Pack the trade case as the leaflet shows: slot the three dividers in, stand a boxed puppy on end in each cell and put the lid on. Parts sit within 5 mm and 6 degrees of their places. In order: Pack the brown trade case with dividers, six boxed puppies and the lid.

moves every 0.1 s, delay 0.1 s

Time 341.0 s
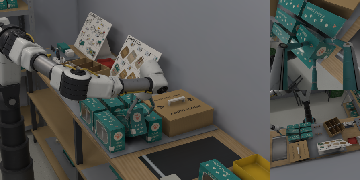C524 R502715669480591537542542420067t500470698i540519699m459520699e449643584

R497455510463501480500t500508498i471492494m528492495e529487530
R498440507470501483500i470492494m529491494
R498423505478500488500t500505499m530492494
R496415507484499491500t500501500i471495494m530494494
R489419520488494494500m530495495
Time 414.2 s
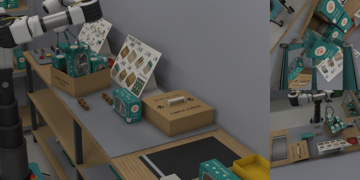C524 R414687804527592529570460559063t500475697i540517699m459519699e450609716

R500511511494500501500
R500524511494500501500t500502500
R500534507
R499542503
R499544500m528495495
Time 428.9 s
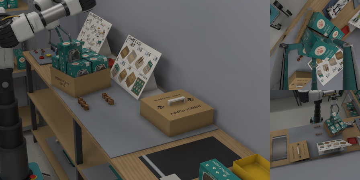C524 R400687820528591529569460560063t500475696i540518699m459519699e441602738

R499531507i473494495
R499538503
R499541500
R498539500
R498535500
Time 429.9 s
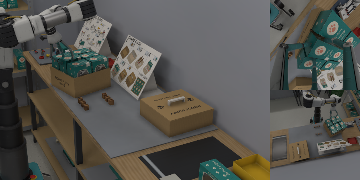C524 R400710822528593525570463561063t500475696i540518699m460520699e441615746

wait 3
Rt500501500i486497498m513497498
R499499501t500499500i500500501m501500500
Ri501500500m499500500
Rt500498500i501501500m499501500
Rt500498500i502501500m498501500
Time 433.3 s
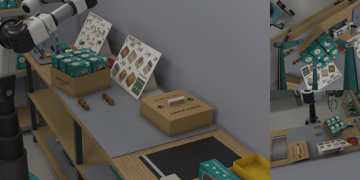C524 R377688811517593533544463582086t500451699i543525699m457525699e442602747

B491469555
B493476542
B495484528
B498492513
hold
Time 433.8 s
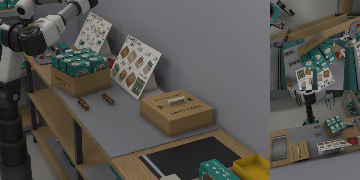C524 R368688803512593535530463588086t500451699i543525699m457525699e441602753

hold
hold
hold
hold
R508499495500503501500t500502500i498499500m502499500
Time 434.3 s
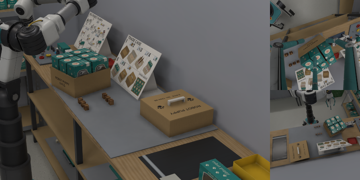C524 R367688804512593535530463588086t500451699i543525699m457525699e441602753

R517500492500506502500t500508500i493496500m507496500
R533501486499512504500t500512500i490494500m510494500
R548502480499517505500t500512500i490494500m510494500
R564503474499522507500t500512500i490494500m510494500
R575504469499526508500t500505500i490494500m510494500
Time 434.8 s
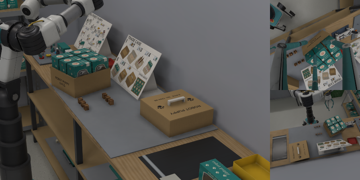C524 R379689799512594533543465583060t500465699i532518699m468519699e449603747

R582504466498528509500t500504500i496498500m504498500
R585504465498529509500t500503500i497498500m503498500e560515422
R586504465498530509500t500505499i495497499m505497499e554516416
R586504465498530509500t500501500i499499500m502499500e546517412
R585504465498530509500t500504499i496498499m505497499e539521410
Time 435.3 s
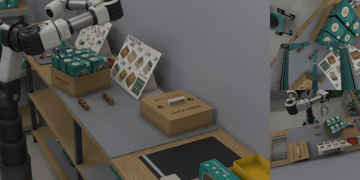C524 R412691786511596527575474560040t500473699i523513699m477513699e474608720

R585505465498530509500t500499501i501501501m499501501e530520410
R586505465498530508500
R586506465498530508500t500498501
R586507464497530507500
R585508465497530507500
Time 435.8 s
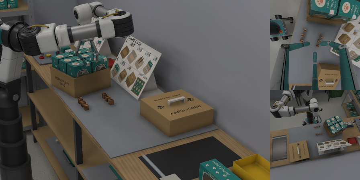C524 R447693772509598520596486525041t500473700i523514699m477513700e486616685

R585510465497531506500e499516440
R585510465498531506500e496513447
R586511465498531505500
R586511465497530504500
R585513465496530504500
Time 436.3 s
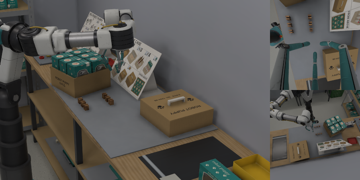C524 R482698758506599514599496483041t500473700i523514699m477514700e486623661

R585514465496530503500
R585514465497531503500
R585514465497531503500e500505498
R586513465497531503500e501502504
R586514465496530503500
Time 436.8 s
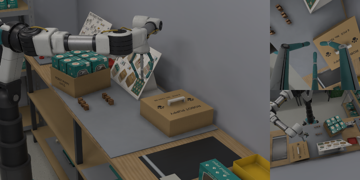C524 R516704744504600506583500444041t500473700i523514699m477514700e485627654

R584515466496530503500
R581517468496528502500
R571522476497524501500
R559526484498518500500
R541526493499511500500
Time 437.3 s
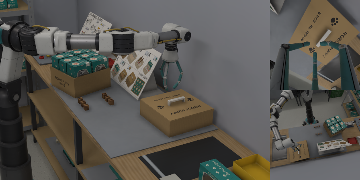C524 R549712731499600501556501417041t500473700i523514699m477514700e487629664

R526523499
R512515502
R504507501500501498500
hold
hold
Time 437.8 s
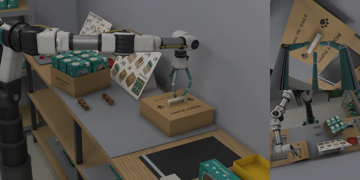C524 R559719730499600500550500413041t500473700i523514699m477514700e488634675

hold
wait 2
R497498500
R496497500
hold
hold
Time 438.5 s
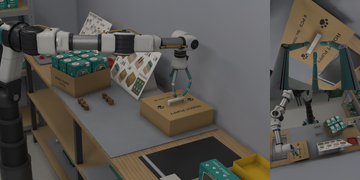C524 R559719730500600500550500413041t500473700i523514699m477514700e488634675

hold
hold
R497506500
R497515499
R497522499500499500500
R498522499
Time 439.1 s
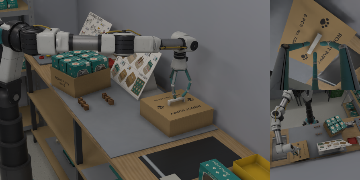C524 R558722730500600500550500413041t500473700i523514699m477514700e488635675

R498515500
R498507500500500500500
hold
hold
hold
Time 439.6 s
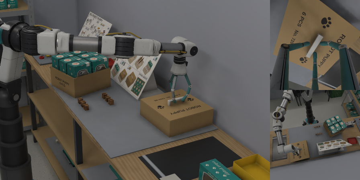C524 R558727730500600500550500414041t500473700i523514699m477514700e488637676

Rt500503500i498498500m503498500
R497499499t500509500i493496500m508495500
Rt500512500i490494500m511494500
Rt500512500i489494500m511494500
Rt500501499i499499499m502498499
Rt500509496i492494496m508493495
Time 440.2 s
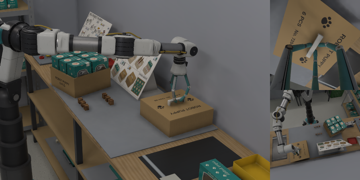C524 R558728730500600500550500414021t500482701i514510700m487510701e488638676

R498499500t500517493i484488492m517487491
Rt500522492i479485490m521484489
Ri484485492m516484492
Ri491485494m510484494
Rt500520493i492484495m509483494
R498496500m509482494
R497490499i493483495
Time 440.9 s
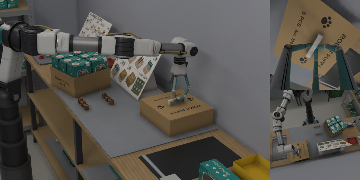C524 R558728730500600500550500414012t500483699i506508697m494508697e488638676

R496481499i485487492m516487492
R492468497
R484456494
R470448489m513486492
R455446481
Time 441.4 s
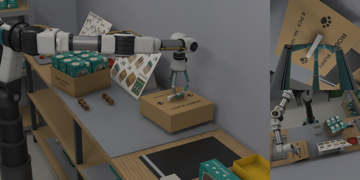C524 R557720730500600500550500414011t500482699i506508696m496508697e488634672

R442448476
R435451473
R432454473
R431455473
R430455476500499501500i487487493m512485493
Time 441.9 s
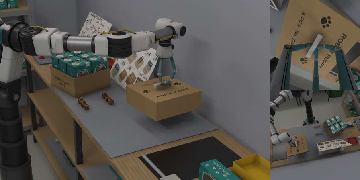C524 R536701721501600500550500414011t500482699i505507696m496508696e484628648

R428455481500497502500
R427457492499493502500
R427461505499490502500
R430467521499485502500e501492505
R434473535499482502500e508487519
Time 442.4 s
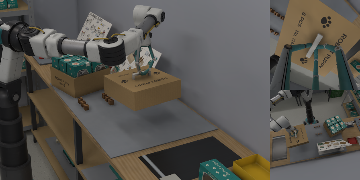C524 R509684715501600501555500417011t500482699i505507696m496507696e478628633

R441479547500478502500e513483534
R447485556500477502500e515480542
R452490562500475501500
R455493565500475501500i487486493m511484493
R457494566501474501500
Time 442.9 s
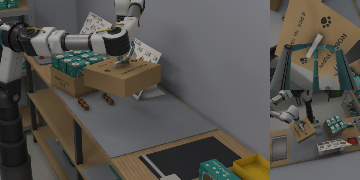C524 R486676733499600500576500436011t500482699i506507696m496507696e483621646

R458495567501474502500
R458495567501474502500e505485565
R458495567501475501500
R458496567501475501500
R458496567501475501500
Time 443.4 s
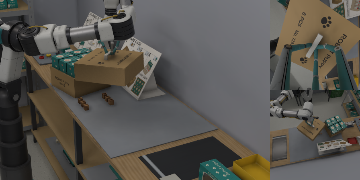C524 R470674760498600499594502466010t500482699i505507696m496507696e486614674

R458496567501474501500
R458497567501474501500e485494569
R458497567501474501500t500521492i488486493m511483493e480493569
R458498566501475500500
R458498566501475500500
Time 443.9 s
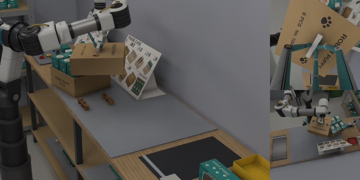C524 R454674787496600499600504501010t500482699i505507696m496507696e481610703

R458498567501475500500
R458498567501474501500t500521493i486488493m514488492
R458499567501474501500
R458499566501474501500
R459498565501475500500
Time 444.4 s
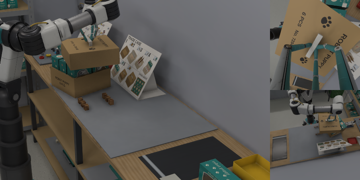C524 R438673813496600497593505536010t500482699i505507696m496507696e467610731

R462498560501477500500
R466499552501480500500
R474499540501485500500
R481498528501489500500
R489498516
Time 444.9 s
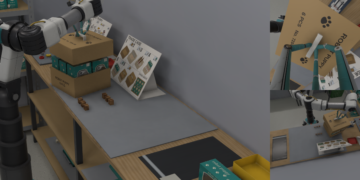C524 R423673836496600496578506562010t500482699i505507696m496507696e446612753

hold
Rm513486493
hold
R498499499
hold
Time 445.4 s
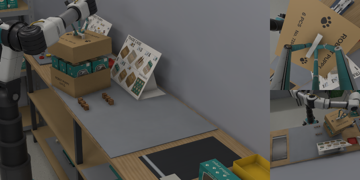C524 R421673841496600496575506566010t500482699i505507696m496507696e441612756

R498502499
R499508500500501501500
R499519500500502502500
R499530500
R498538499
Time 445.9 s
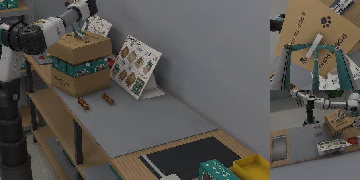C524 R421676841495600496575506566010t500482699i505507696m496507696e441614756

R498541499
R498538499
R498530499
R498522499
R498516499
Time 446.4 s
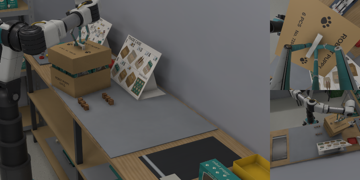C524 R421691841494600496576507565010t500482699i505507696m496507696e444622756

R498514500
R499513500
R499512500
R498512499
R498509499m512485492
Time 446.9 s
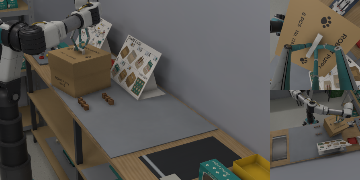C524 R421697841494600496576507565010t500482699i505507696m496507696e444625756

hold
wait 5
R499499499
hold
hold
R499502499
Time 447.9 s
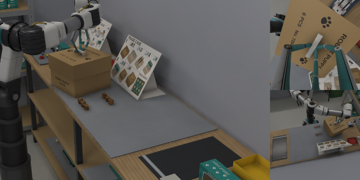C524 R421700841494600496576507565010t500482699i505507696m496507696e445627756

R499505499
R499507499500499500500
R499507500
hold
R498502500
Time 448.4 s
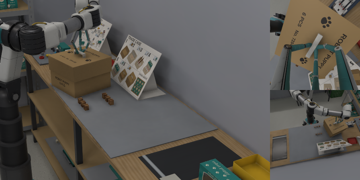C524 R421703841494600496575507566010t500482699i505507696m496507696e445628756

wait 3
Rt500516495i490490495m509489495
R498499499t500505498i496497498m503496498
Rt500499500i501500500m499500500
Rt500499500i501500500m499500500
Rt500499500i502500500m499500500
R499497499t500498500i502501500m498500500
R499490500t500494500i508503501m492503501
R499479500t500492500i514505502m484505502
